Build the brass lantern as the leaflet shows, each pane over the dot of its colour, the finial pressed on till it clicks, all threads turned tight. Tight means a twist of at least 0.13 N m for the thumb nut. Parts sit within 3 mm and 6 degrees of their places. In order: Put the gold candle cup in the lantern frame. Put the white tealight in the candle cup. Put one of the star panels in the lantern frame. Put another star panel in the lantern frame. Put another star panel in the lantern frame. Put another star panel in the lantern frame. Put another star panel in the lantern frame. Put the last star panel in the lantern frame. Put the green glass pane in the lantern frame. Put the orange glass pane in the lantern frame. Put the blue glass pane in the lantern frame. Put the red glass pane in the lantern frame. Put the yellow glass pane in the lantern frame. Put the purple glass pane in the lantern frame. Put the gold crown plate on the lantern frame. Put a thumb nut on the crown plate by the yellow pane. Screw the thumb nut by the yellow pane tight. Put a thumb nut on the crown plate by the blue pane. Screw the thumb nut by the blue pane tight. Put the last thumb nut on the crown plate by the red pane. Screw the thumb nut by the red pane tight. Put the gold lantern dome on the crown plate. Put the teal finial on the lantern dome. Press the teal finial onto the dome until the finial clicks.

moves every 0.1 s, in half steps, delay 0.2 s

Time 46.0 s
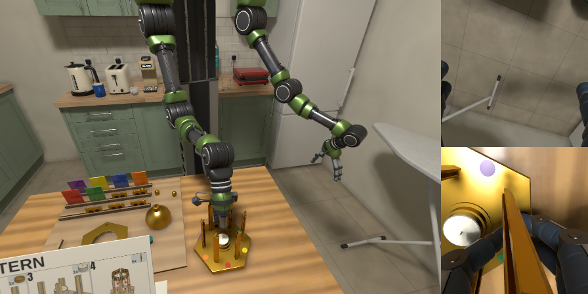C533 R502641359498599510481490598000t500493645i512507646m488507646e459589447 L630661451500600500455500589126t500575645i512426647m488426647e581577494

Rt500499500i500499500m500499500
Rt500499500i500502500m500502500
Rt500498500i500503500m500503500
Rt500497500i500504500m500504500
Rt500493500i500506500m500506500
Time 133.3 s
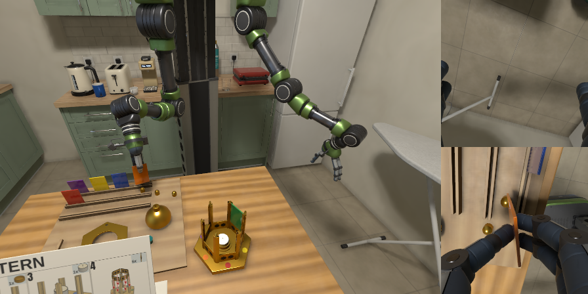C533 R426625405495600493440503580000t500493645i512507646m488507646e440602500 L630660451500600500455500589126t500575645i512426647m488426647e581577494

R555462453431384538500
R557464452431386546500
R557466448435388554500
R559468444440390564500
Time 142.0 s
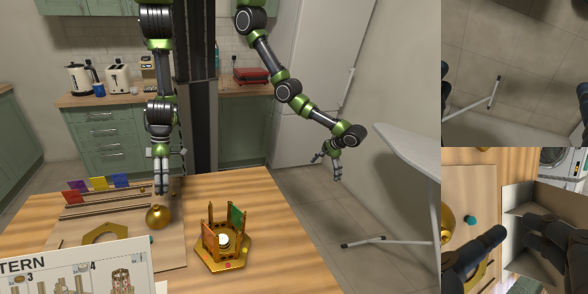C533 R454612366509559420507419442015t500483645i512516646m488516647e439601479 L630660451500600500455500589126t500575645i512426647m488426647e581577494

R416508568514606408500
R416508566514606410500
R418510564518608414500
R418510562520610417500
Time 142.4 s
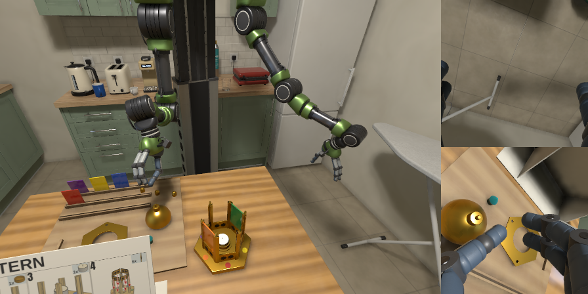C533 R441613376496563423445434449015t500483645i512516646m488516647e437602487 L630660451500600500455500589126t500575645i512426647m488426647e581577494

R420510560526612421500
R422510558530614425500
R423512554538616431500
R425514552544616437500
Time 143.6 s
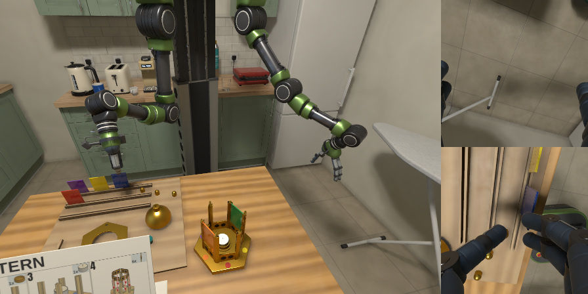C533 R405622402497600506465494593015t500483645i512516646m488516647e435602486 L630660451500600500455500589126t500575645i512426647m488426647e581577494

R494504506
R498502502
hold
hold
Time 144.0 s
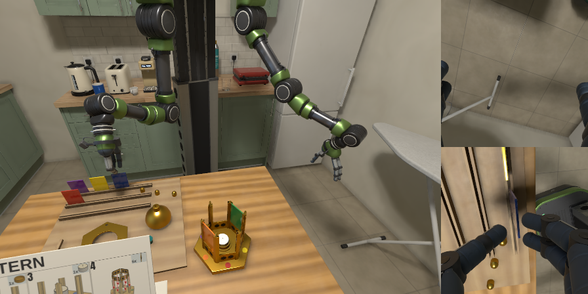C533 R402624404498600509479491597015t500483645i512516646m488516647e435602487 L630660451500600500455500589126t500575645i512426647m488426647e581577494

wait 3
R500500502
hold
hold
R498522508496500498500
R496546514494500498500
R496564514494500498500
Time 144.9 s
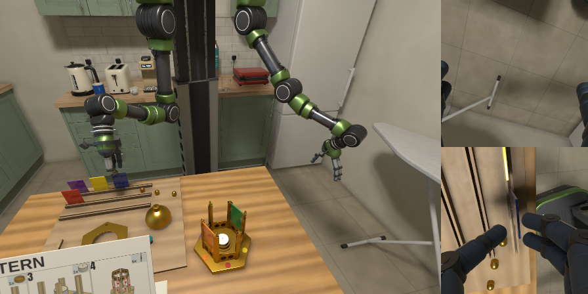C533 R403624404498600509479491597015t500483645i512516646m488516647e435602487 L630660451500600500455500589126t500575645i512426647m488426647e581577494

R498564510
R498546506
hold
R498510502
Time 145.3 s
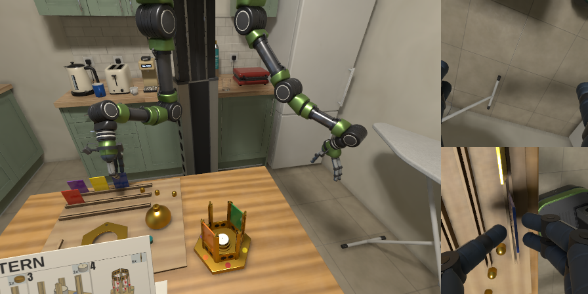C533 R402633406499600506479494597015t500483645i512516646m488516647e438602493 L630660451500600500455500589126t500575645i512426647m488426647e581577494

Rt500504500i500496500m500496500
Rt500505500m500495500
Rt500505500i500496500m500495500
Rt500505500i500495500m500495500
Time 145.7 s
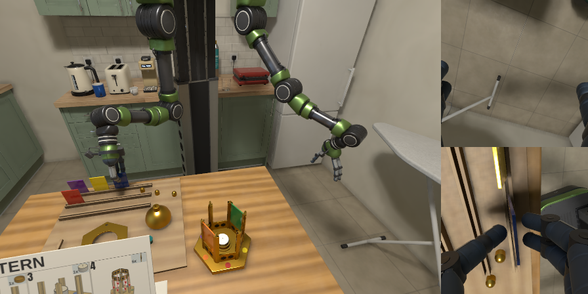C533 R402636406499600506479494597012t500485646i512514646m488514647e438602493 L630660451500600500455500589126t500575645i512426647m488426647e581577494

Rt500505500m500495500
Rt500505500i500495500m500495500
Rt500502500i500495500m500495500
Ri500499500m500498499
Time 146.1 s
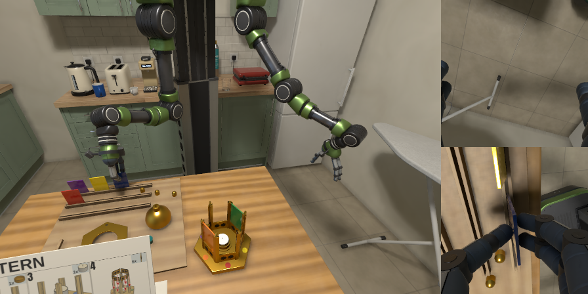C533 R402636406499600506479494597002t500491646i512510647m488509647e438602493 L630660451500600500455500589126t500575645i512426647m488426647e581577494

Rt500507496i500496498m500495497
Rt500514493i500492496m500491495
Rt500517491i500489494m500487494
hold
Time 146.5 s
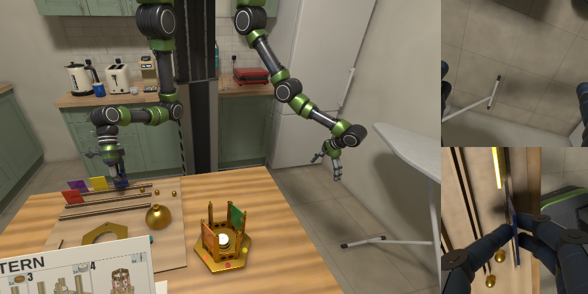C533 R402635406499600506479494597000t500492645i512508647m488508647e438602493 L630660451500600500455500589126t500575645i512426647m488426647e581577494

Rt500515493i500489495
R502484500500496500500
R506456494498486500500
R516438484490462504500
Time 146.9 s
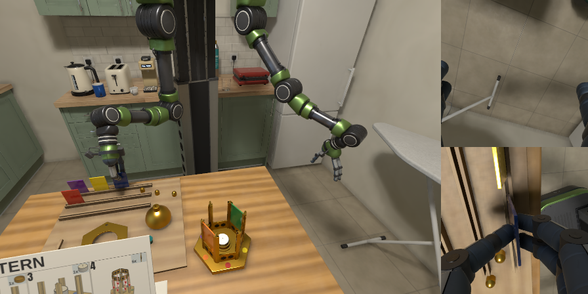C533 R402636406499600506479494597000t500493645i512508646m488507646e438602493 L630660451500600500455500589126t500575645i512426647m488426647e581577494

R531434471478430513500
R543444463465404523500
R551454459451390533500
R553462461443388544500
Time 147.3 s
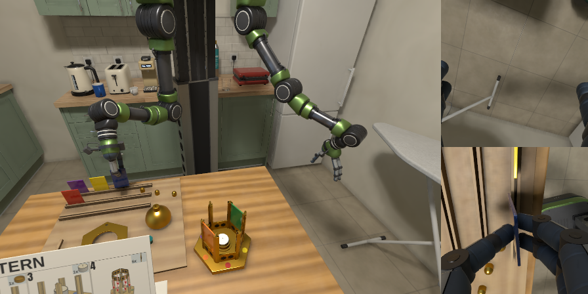C533 R405627403495600499457499590000t500493645i512508646m488507646e437602491 L630660451500600500455500589126t500575645i512426647m488426647e581577494

R553466461439390550500
R555466461443392558500
R557468458448394563500
R559468456456394571500
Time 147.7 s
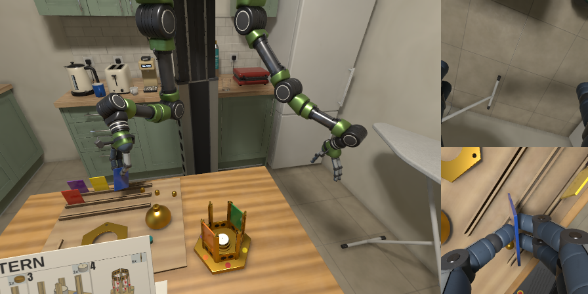C533 R413621395483591463413504548000t500493645i512508646m488507646e441602499 L630660451500600500455500589126t500575645i512426647m488426647e581577494

R561470454464394575500
R563468454472396581500
R565468454478398585500
R567468456484400588500
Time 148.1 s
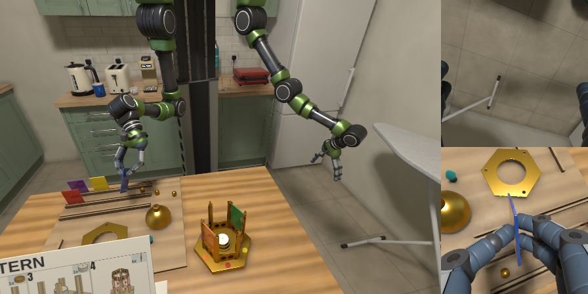C533 R423616388483571432404472495000t500493645i512508646m488507646e440602501 L630660451500600500455500589126t500575645i512426647m488426647e581577494

R569466456488402592500
R571468458492402594500
R573468458495404596500
R573468460497406596500
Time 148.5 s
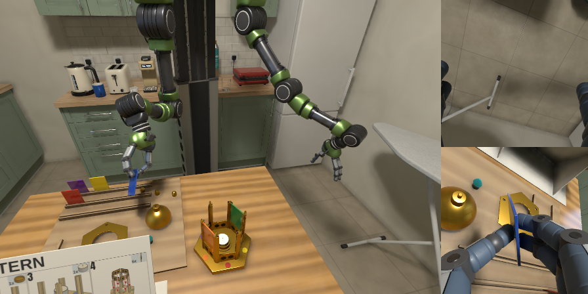C533 R432611381491559420436435459000t500493645i512508646m488507646e438602496 L630660451500600500455500589126t500575645i512426647m488426647e581577494

R575468462495406596500
R575470464495406596500
R577470466493406596500
R577470466493406598500
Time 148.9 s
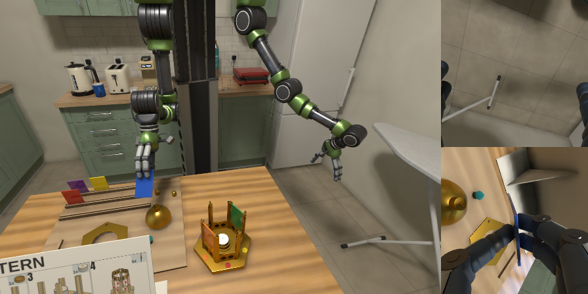C533 R446605373506555416512417446000t500493645i512508646m488507646e438602485 L630660451500600500455500589126t500575645i512426647m488426647e581577494

R579470468493406598500
R579472470495406596500
R579472474498404594500
R577474476504402592500
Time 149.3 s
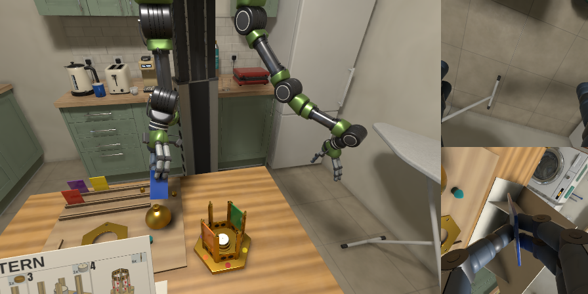C533 R459601368519558421574439473000t500493645i512508646m488507646e441601478 L630660451500600500455500589126t500575645i512426647m488426647e581577494

R577474476512400590500
R577478478520398585500
R575478478530396581500
R574480480540394575500
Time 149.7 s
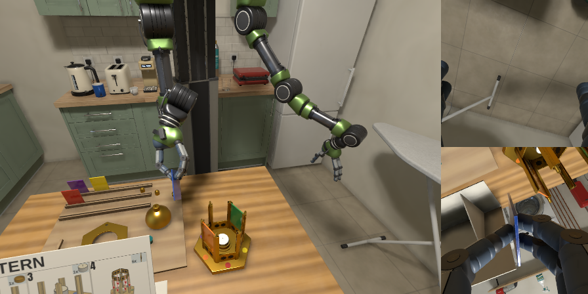C533 R472597364526572435597484521000t500493645i512508646m488507646e446599470 L630660451500600500455500589126t500575645i512426647m488426647e581577494

R572482480548394569500
R572484482552392561500
R572488482555390553500
R576492486551384545500
